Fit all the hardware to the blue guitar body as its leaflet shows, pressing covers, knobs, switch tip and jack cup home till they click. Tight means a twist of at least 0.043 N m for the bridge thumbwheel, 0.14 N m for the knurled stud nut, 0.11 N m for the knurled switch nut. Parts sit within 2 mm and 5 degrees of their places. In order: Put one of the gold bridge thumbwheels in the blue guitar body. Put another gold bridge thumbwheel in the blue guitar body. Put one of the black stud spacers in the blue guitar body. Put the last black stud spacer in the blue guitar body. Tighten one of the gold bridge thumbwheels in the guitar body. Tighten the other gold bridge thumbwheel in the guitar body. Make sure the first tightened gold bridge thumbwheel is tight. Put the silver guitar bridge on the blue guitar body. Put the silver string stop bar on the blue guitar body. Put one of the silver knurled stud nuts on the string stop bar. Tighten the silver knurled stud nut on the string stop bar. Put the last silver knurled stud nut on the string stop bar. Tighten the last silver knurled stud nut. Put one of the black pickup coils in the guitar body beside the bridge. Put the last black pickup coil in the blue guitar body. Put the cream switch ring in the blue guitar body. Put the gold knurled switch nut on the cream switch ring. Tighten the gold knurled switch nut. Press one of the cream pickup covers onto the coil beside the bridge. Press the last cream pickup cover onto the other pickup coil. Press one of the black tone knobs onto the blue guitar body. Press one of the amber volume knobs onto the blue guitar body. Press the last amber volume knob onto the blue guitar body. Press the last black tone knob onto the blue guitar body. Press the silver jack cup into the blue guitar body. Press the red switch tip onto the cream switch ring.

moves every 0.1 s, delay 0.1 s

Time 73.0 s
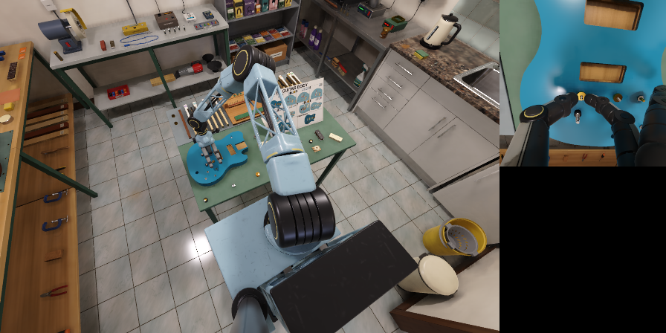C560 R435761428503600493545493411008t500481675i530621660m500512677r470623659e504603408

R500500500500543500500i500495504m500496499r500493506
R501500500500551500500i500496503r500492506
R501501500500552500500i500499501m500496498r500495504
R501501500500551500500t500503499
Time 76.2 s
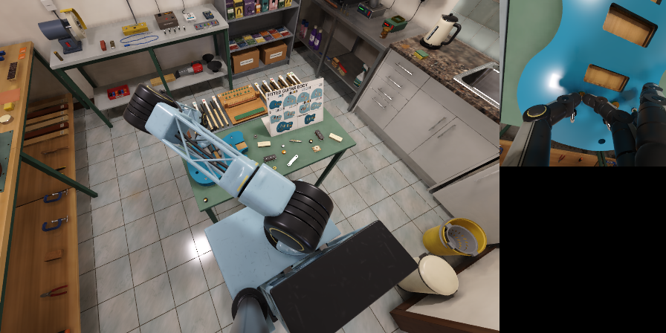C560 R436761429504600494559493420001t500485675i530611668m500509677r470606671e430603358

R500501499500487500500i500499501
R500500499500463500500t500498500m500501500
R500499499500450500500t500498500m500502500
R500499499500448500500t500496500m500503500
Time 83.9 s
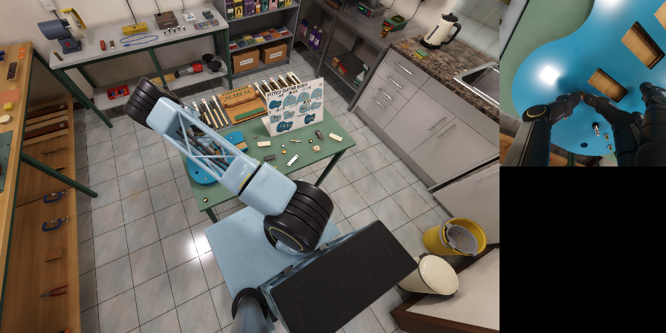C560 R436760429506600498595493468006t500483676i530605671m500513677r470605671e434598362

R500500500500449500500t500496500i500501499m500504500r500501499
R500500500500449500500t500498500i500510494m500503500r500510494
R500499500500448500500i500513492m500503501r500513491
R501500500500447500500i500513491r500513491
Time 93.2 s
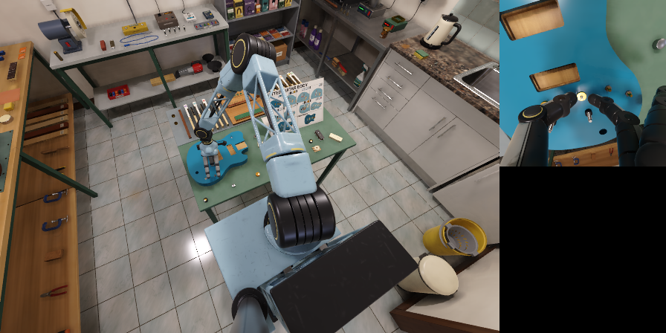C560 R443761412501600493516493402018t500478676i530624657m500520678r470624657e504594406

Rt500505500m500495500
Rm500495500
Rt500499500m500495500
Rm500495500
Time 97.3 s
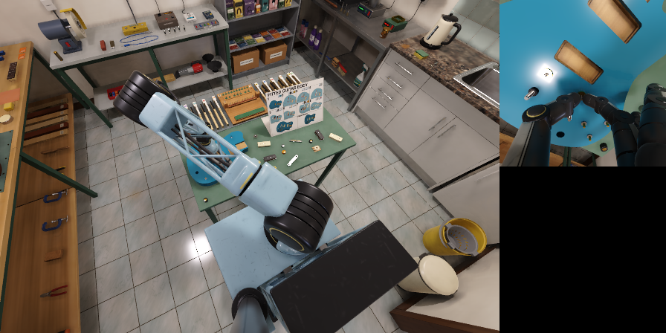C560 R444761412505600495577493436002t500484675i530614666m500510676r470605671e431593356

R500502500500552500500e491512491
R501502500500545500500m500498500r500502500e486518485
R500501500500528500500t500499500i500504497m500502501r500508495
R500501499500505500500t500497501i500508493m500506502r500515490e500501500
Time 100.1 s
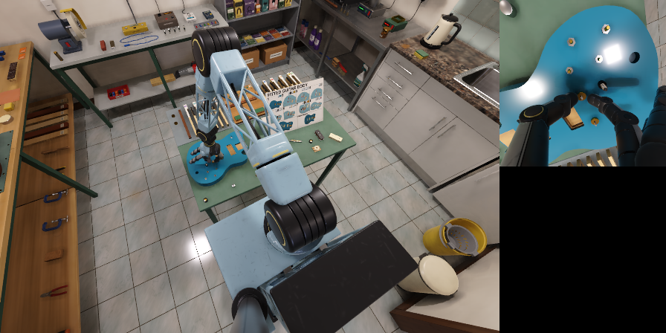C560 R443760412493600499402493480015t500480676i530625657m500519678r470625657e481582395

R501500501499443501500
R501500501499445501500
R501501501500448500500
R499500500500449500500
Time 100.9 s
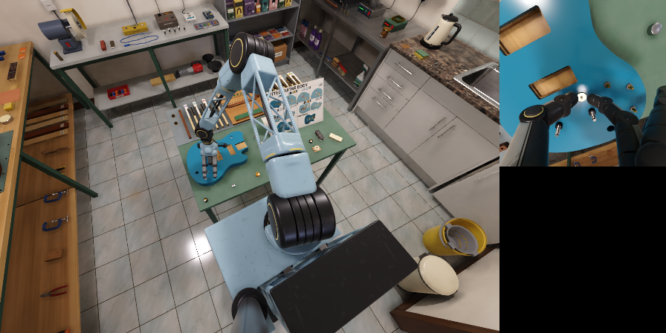C560 R444761412501600493510493401014t500480676i530625657m500517678r470625657e503593406

R499500499500493500500t500499500m500495500
Rm500495500
Rt500502499m500498499
Rt500507498i500497503m500495497r500497502
R500500500500501500500i500493506m500496498r500494505
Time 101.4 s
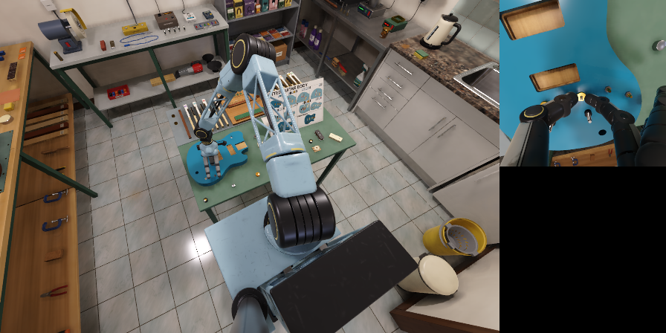C560 R444761412501600493517493402010t500480676i530625657m500513678r470625657e504594406

R500500500500515500500i500493506r500493506
R500501500500534500500t500504499i500493505m500496499r500492506
R500501499500548500500i500494505r500492506
R500501499500552500500i500494504r500493505
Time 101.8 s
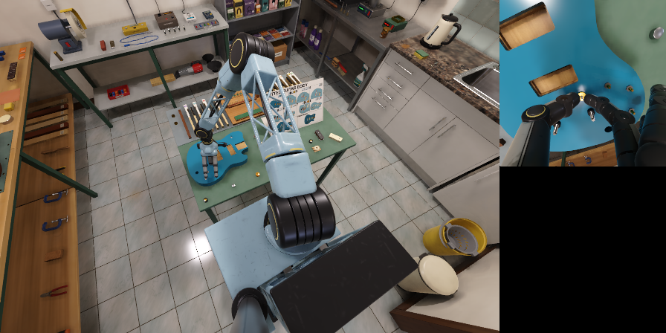C560 R443761412499600493487493401005t500483675i530616664m500512677r470616664e500590404

R500501499500552500500i500494504r500493505
R500501500500554500500i500497502r500494504
R500501500500556500500i500496502
R500501499500558500500
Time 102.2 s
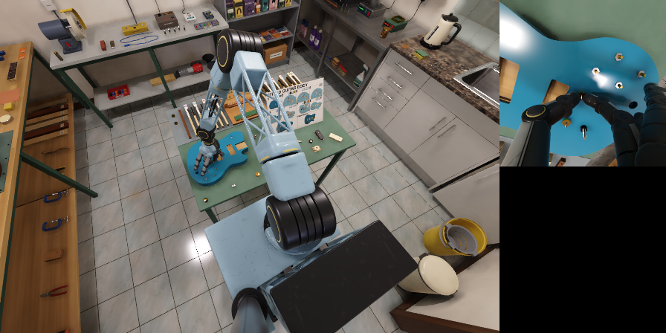C560 R443761412494600495423493437004t500483675i530611668m500511677r470608669e488584399

R500501499500560500500i500496502r500498501
R500501499499562500500i500497502r500498501
R500501500500562500500
R500502500500562500500
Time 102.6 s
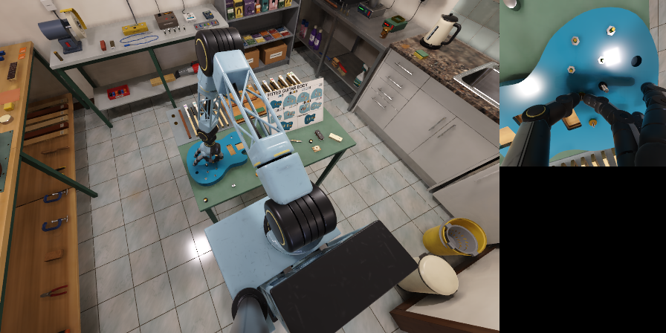C560 R444761412493600500402493517003t500484675i530606670m500511677r470606671e475581391

R500502500500562500500
R501502500500563499500
R501502500500563499500
R501502500500562499500
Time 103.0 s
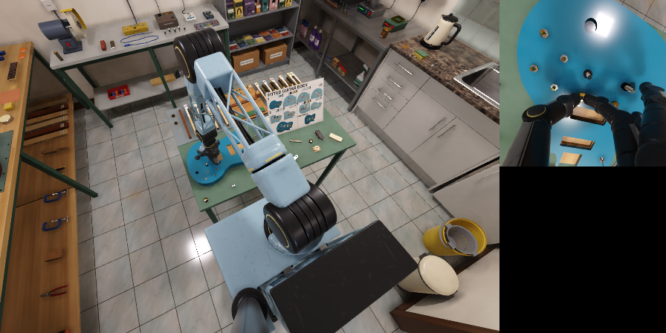C560 R443761412496600505450493586003t500484675i530605671m500511677r470606671e462580383

R501502500500562500500
R501502500500562500500
R501502499500563499500
R501502499500563499500
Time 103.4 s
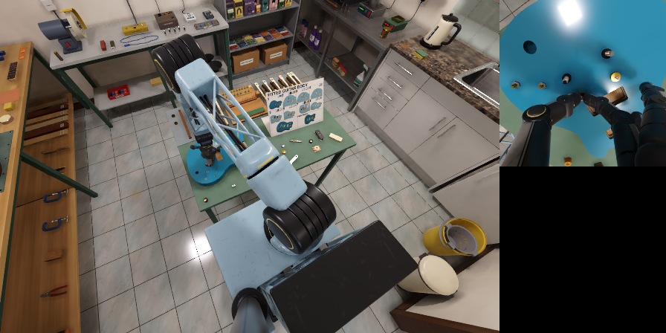C560 R444761413502600506534494594002t500485675i530605671m500510677r470606671e451581374

R500502499500562499500
R500502499500560500500
R500502500500558500500
R500502500500557499500
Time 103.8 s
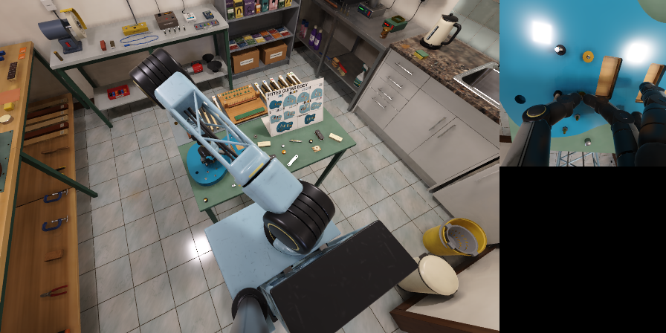C560 R444761412506600502594494535002t500485675i530605671m500510677r470606671e440586364

R500502499500555499500
R500502499500554500500
R500502500500553500500
R500501500500553500500
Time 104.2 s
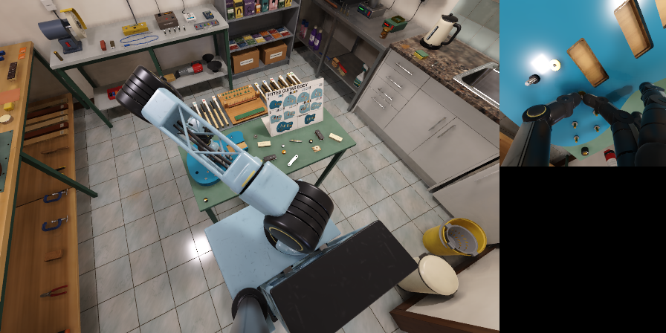C560 R444761412506600497591494459001t500485675i530605671m500510677r470606671e432592357

R500501500500552499500
R500502500500552500500m500498499e489514489
R501502500500544500500m500499500e485518483
R501501500500527500500t500501500m500501500
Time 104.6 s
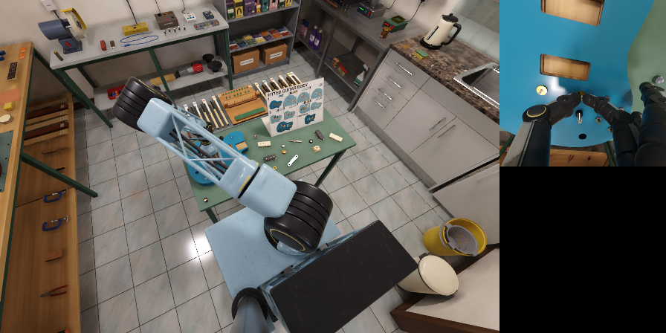C560 R444761412502600494541493409001t500485675i530605671m500509676r470606671e427597352

R501501500500502500500t500499500e502499503
R501500500500475500500e512487514
R501499500500456500500t500498500m500502500
R500498500500449500500t500498500m500502500
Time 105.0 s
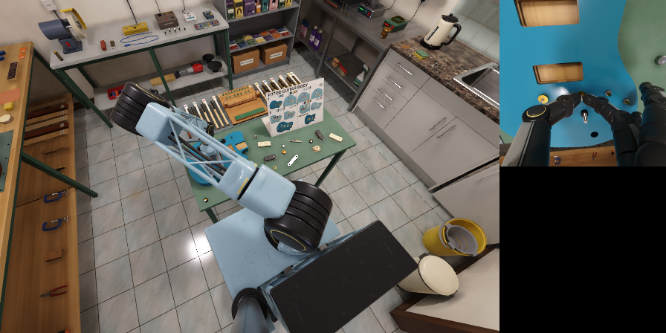C560 R444761412503600494549493413003t500484675i530605671m500510676r470606671e430594354

R499499499500448500500t500496500m500504500
R500500500500449500500m500503500
R500499501500449500500i500509494m500504501r500509495
R500499500500449500500t500499501i500514491m500504501r500514491
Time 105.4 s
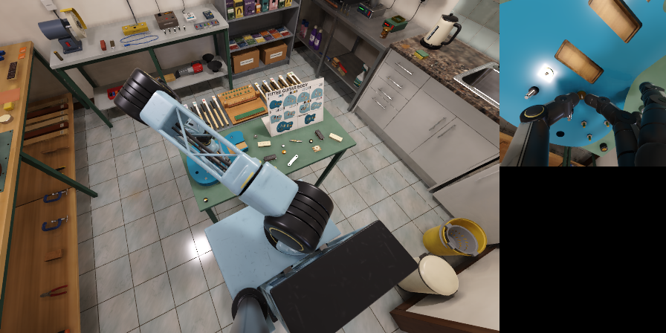C560 R444760412506600498595494468010t500481675i530605671m500514676r470606671e434589359

R500500499500448500500t500499501i500515489m500504501r500513490
R500500500500447500500i500510492m500503501r500509492
R501500500500445500500i500505496r500508493
R500499500500443500500i500503497r500507494
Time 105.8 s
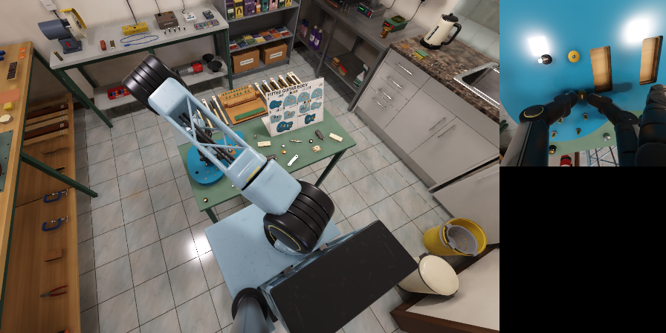C560 R444760412506600502591493542015t500479676i530618663m500518678r470617663e442584366

R500499500500441500500i500505496r500506494
R500500501500439500500i500504497r500505496
R501500500500439501500
R501500500500439501500r500503497
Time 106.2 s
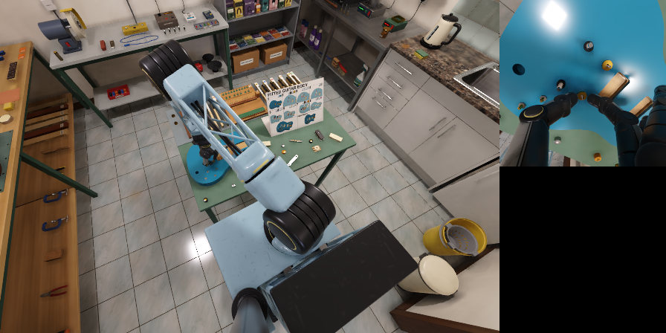C560 R444760413503600507528493596015t500479676i530624657m500518678r470621660e454580376

R501500500500439501500r500504497
R500500500499439500500
R500500500499439500500r500503497
R501500500500439500500
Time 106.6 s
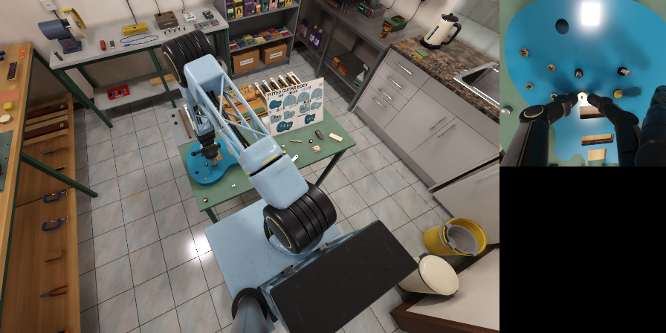C560 R443760412496600506444493583015t500479676i530623658m500518678r470624657e466579385

R501500500500439501500
R501500500500439500500
R501500500499439500500
R500500500499440500500
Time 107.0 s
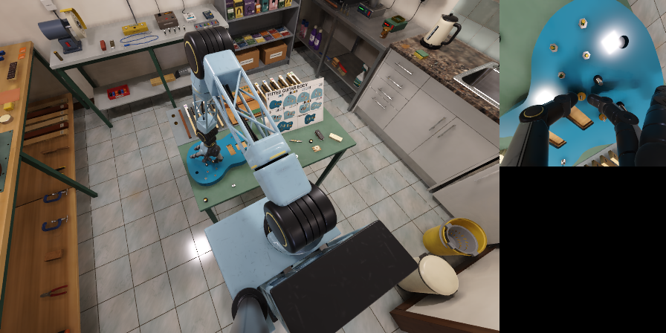C560 R443760412493600501401493509015t500479676i530623658m500518678r470625657e478581393

R501500501500441500500
R501500501500443501500
R500500500500445500500
R500501500500448500500
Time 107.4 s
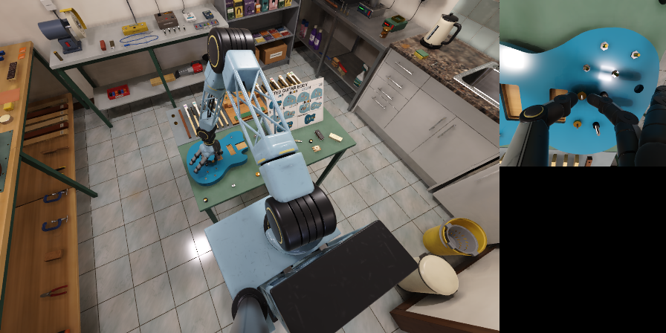C560 R444760412495600495427493432015t500479676i530623658m500518678r470625657e493586401

R500500500500449500500
R501502499499449500500
R500502500500450500500t500501500m500499500
R500503500500464500500t500504500m500496500
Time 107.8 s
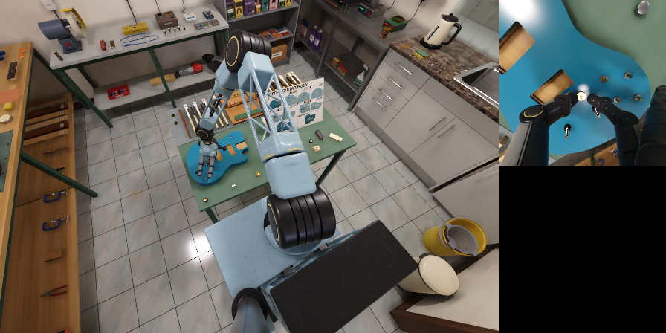C560 R444760412499600492492492401015t500479676i530623658m500518678r470625657e503592406

R499501500500482500500t500505500m500495500
R500500500500494500500t500499500m500495500
R500500499m500495500
Rt500498500m500499500
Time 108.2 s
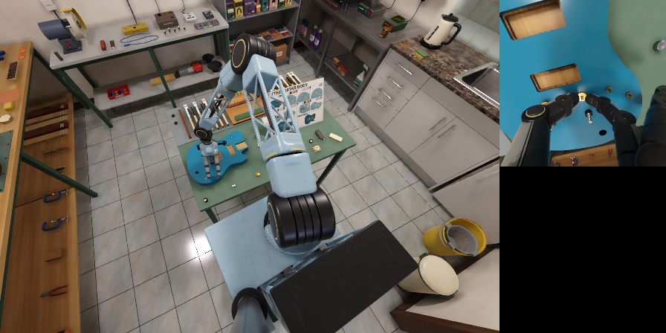C560 R444761412501600493518493402009t500481676i530623658m500514678r470625657e504593406

Rt500505499i500500499m500497499r500498502
R500500500500502500500t500507498i500497503m500496498r500493506
R500501500500517500500i500495504
R500501500500536500500i500495504m500496498r500492506
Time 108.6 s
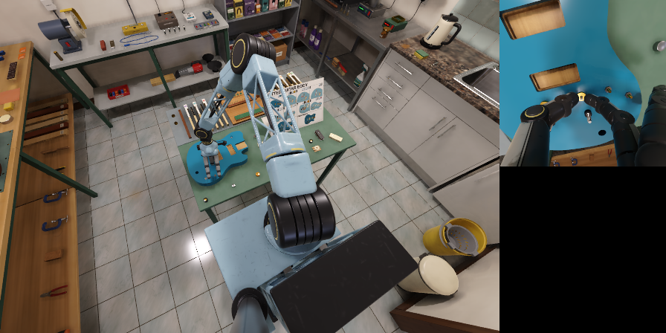C560 R444761412501600493515493401006t500482675i530620661m500512678r470621660e503593406

R500501499500548500500t500504499i500496503r500492506
R500500499500551500500i500494504r500492506
R500501500499552500500m500496499r500492505
R500501500499554500500i500495504r500494504
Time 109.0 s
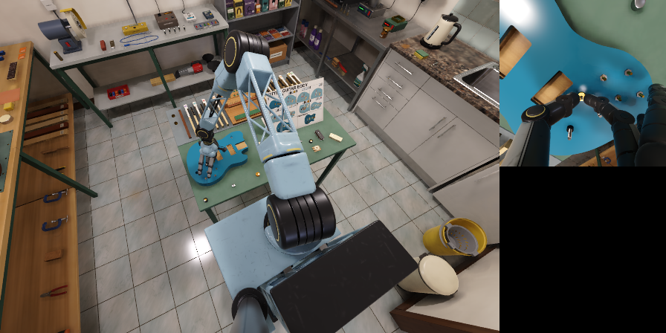C560 R443761412497600494451493413004t500483675i530614666m500511677r470612667e495587402

R500501499500556500500i500494504r500495503
R500501499500558500500i500496503
R500501499500560500500i500501499r500498501
R500501500500561500500i500501499
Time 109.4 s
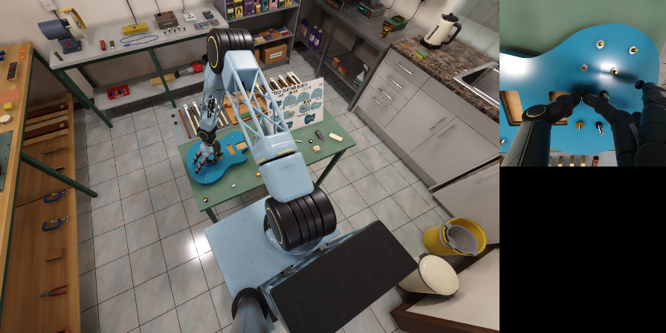C560 R444760412493600498403492475003t500484675i530608670m500510677r470606670e482582395

R500501500500562500500
R500502500500562499500
R500502500500562499500i500497501
R500501500500562500500
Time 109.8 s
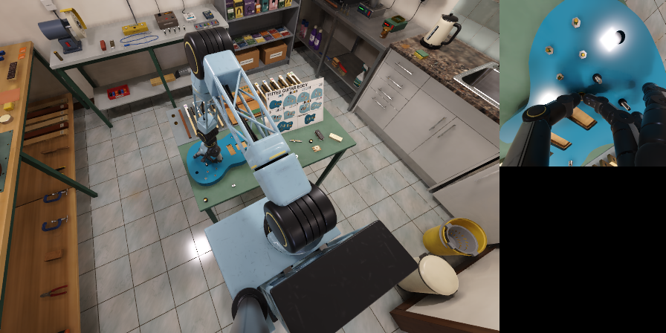C560 R444761413494600504419493558003t500484675i530609669m500510677r470605671e468580387

R500502499500562500500i500497502
R500502499500562500500
R500502499500562499500
R500502499500562499500
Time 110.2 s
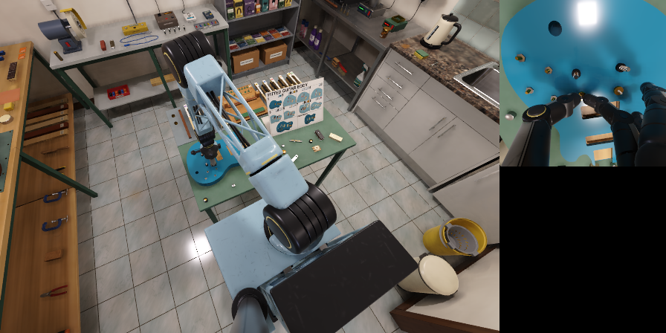C560 R444761413499600507493493600002t500484675i530606671m500510677r470605671e457580379

R500502499500562500500
R500502499500562500500
R500502499499562500500
R500502499499560499500
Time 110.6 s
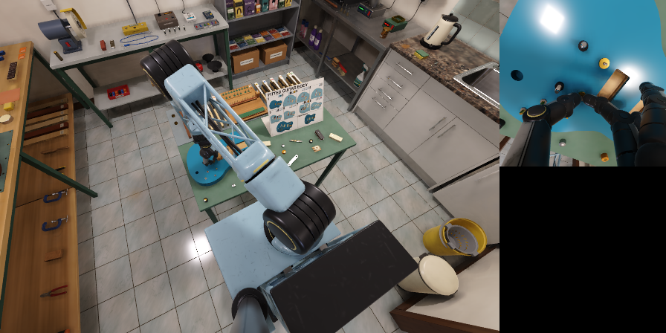C560 R444761412504600505573494568002t500485675i530605671m500510677r470605671e445583369

R500502499500558499500
R500502499500555499500
R500502499500553500500
R500502500500552500500
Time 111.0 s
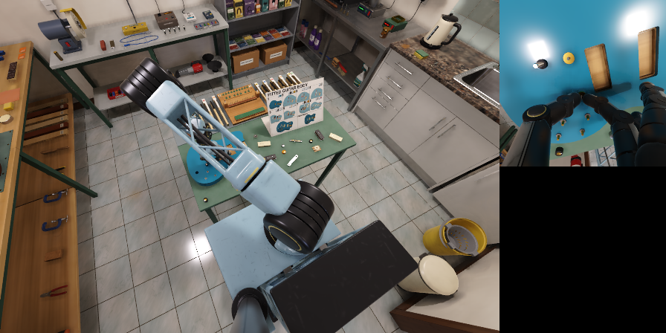C560 R444761413507600499600493494002t500485675i530605671m500510677r470605671e435589360

R500502500500552500500
R500502499500551500500
R500502499500551500500
R500502500499552500500e489514489
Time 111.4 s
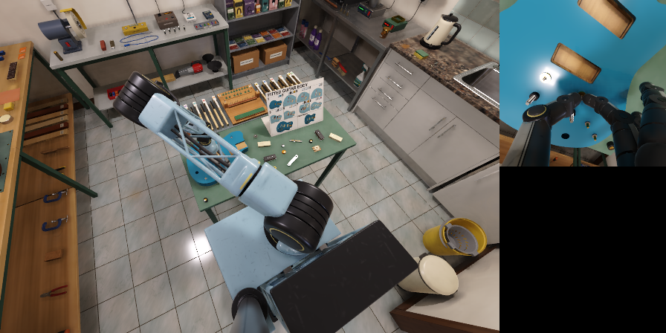C560 R444761412504600495570494429002t500485675i530605671m500510677r470605671e430594355

R500502499499544500500t500501500m500498500e485519484
R500502499500526500500t500501500m500499500
R500501499500501500500t500499500m500501500e502499503
R500500500500474500500t500499500e511487513
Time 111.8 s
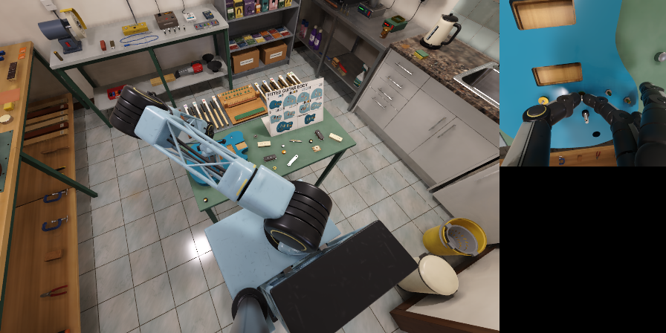C560 R444761413502600494527493404002t500484675i530605671m500510677r470605671e427598352

R500499500500455500500t500498500m500502500
R499499499500448500500t500498500m500502500
R500499499500447500500t500496500m500504500
R500500499500448500500i500502499m500504500r500502499
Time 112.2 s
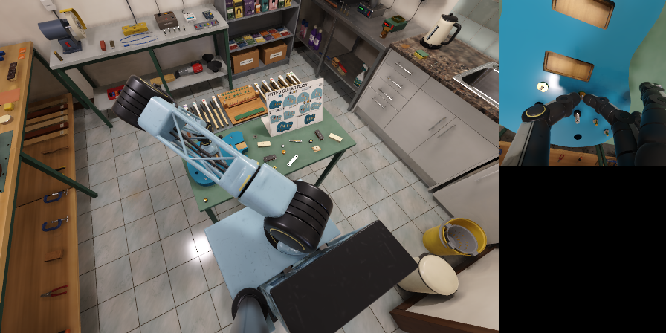C560 R444761412505600496577493437006t500483675i530605671m500512677r470605671e432592357

R501499500500448500500i500511493m500505500r500510493
R500499500500447500500i500514490m500504501r500514491
R500500500500446500500t500499501i500512491m500503501r500513490
R500500501500446500500i500509492r500510492
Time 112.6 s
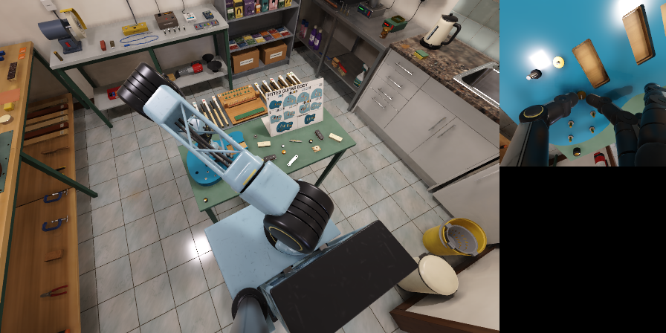C560 R444761412507600500599493508013t500480675i530616664m500517677r470617663e438587363

R501500500500445500500i500506495
R500499500500443500500i500504496m500501500r500503497
R500499500500442500500
R500500500500441500500i500501499
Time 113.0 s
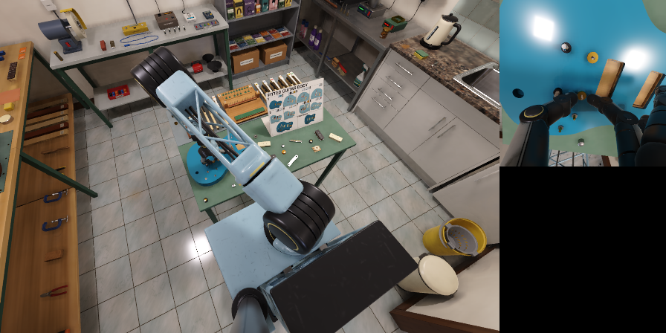C560 R444761412505600505563493577015t500479676i530623658m500518678r470618662e448582371

R501502500500441501500r500503497
R501503500500447501500t500503500m500498500r500507493
R501502500499466500500t500505500m500496500
R500500499499485500500t500501500m500496500
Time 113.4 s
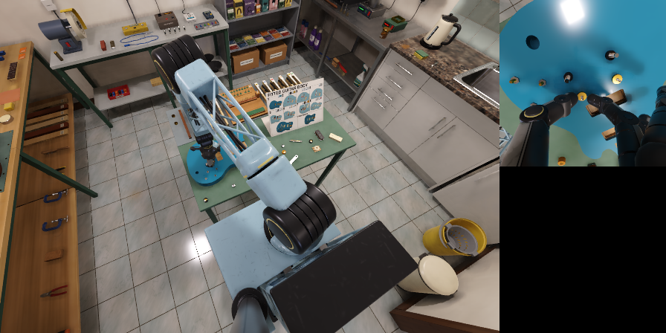C560 R443761412499600507490493599014t500480676i530625657m500518678r470617663e458581379

Rm500496500
Rm500495500
hold
R500501500t500504499i500499501m500497499r500505495
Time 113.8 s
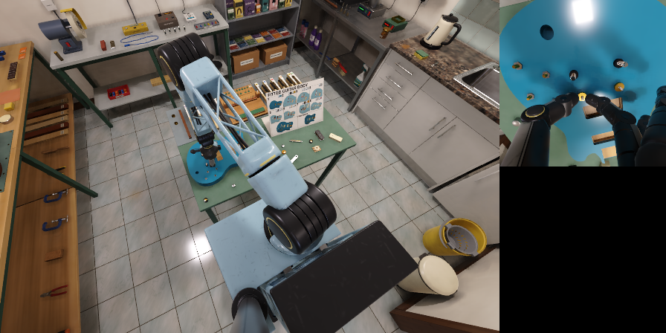C560 R444761412499600506484494598009t500481676i530624657m500514678r470619662e459580380

R500501500500507500500t500506498i500493506m500496498r500502499
R500501500500529500500r500499501
R500501500500549500500t500506498i500492506m500495498r500497502
R500501500500559500500t500505499i500492506r500496503
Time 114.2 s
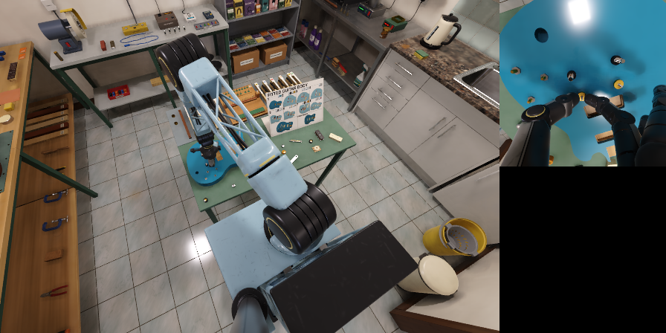C560 R444761412500600506509494599006t500483676i530619662m500513678r470619662e454581377

R500501500500561499500i500492506r500496503
R500501500500562499500i500492505r500495504
R500501500500561499500i500493504
R500502500500558500500
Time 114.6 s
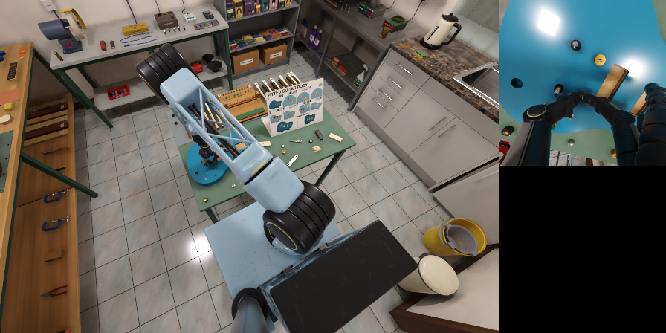C560 R444761412505600503581494558003t500485675i530609669m500511677r470614666e442585367

R500502500500556500500i500498502m500497499r500501499
R500501500500555499500
R500502500500554499500
R500502501501553499500i500499500m500497499
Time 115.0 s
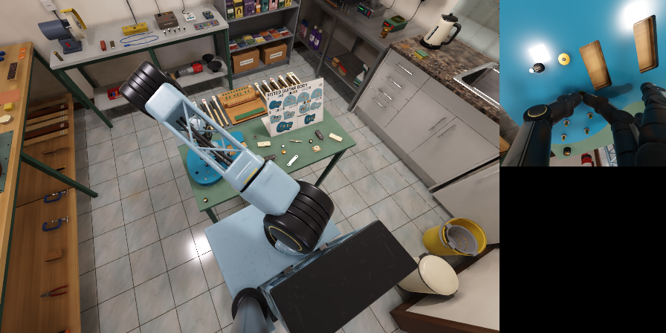C560 R444761412506600498598493483001t500486675i530607671m500510677r470611668e433591358

R501502501500553499500i500500499
R501502501500552500500i500500499
R501502501500552500500
R502502501500548500500i500500501m500498500r500503498
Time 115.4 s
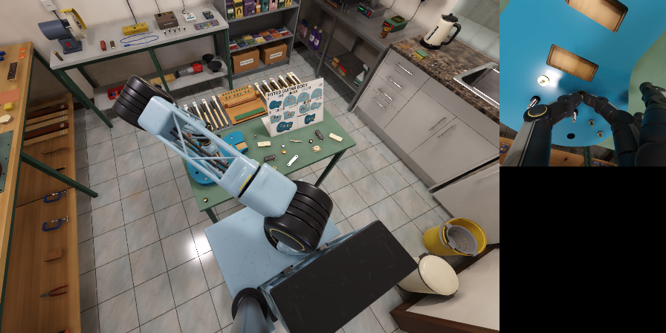C560 R444761412503600494562493421001t500486675i530606670m500510677r470610669e430595355

R502501501500533499500t500501500i500500501m500499500r500501499
R503501500500517499500t500499500i500499500m500501500r500501500
Ri500499500
R502501500500502500500t500498500m500502500
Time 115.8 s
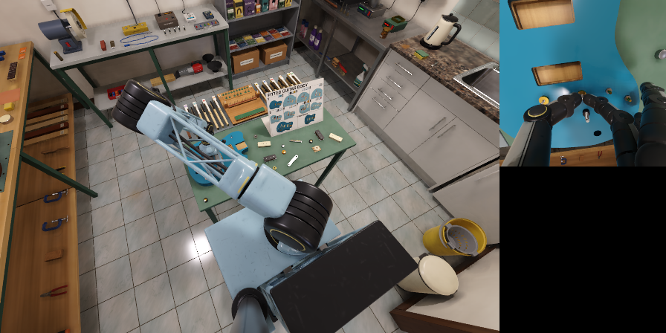C560 R444761412501600493526493404001t500486675i530605671m500510677r470611668e429596353

Rm500502500r500499501
Rt500496500m500504500
Rt500495500
hold
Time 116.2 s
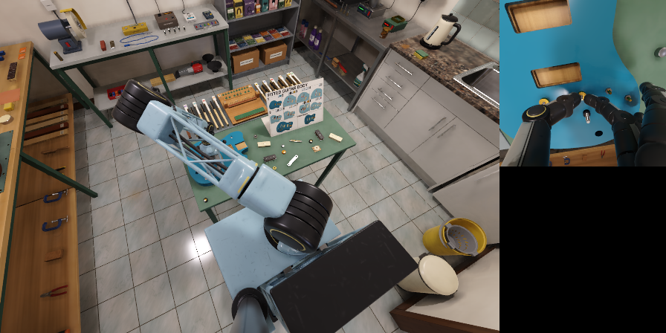C560 R444761412501600493525493403006t500484675i530605671m500513677r470610669e429596354

R500498500t500496501
R500494500t500498501
R500489499t500500501i500506496m500502500r500505497e499493495
R500487499i500512492m500503501r500509493e498492493
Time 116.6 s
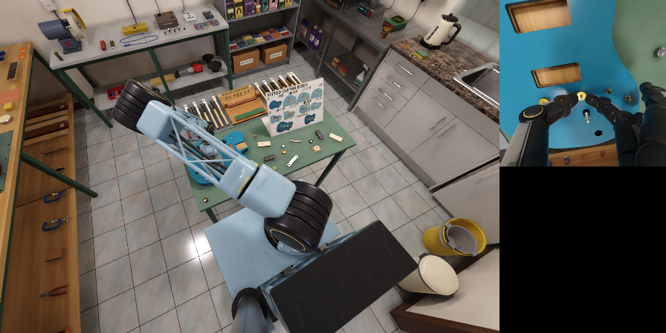C560 R444760412501600493525493403012t500480675i530605671m500515677r470610669e429595353

R499489500t500500501i500513491r500511491
R499494500i500511492m500502501r500509492
Rt500499500i500508494r500509492
Ri500506495r500508493
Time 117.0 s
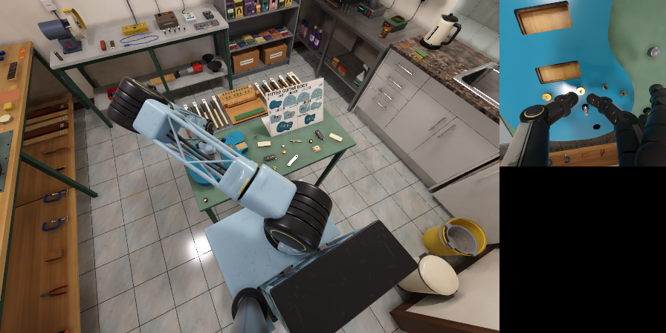C560 R444756412501600493525493403014t500480676i530619661m500517678r470618663e428592351

Ri500504497m500501500r500508493
Rt500498501m500503501r500505495
Rt500484506m500517505r500504496
Rt500459507m500542506r500502498
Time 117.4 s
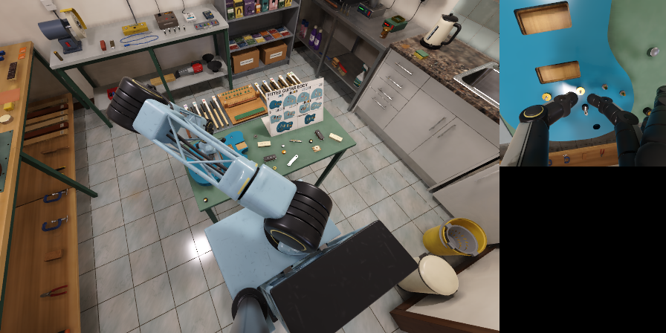C560 R444756412501600493525493403018t500478676i530625657m500519678r470623659e428592351

Rt500440502m500556502r500504496
Rt500443495m500555495
Rt500463493m500536493
Rt500479493r500502498
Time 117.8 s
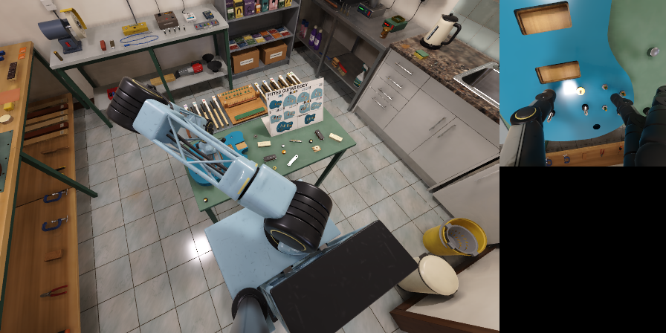C560 R444756412501600493525493403135t500421681i530625657m500579681r470622659e428592351

Rt500489496
hold
Rt500498499r500503497
hold
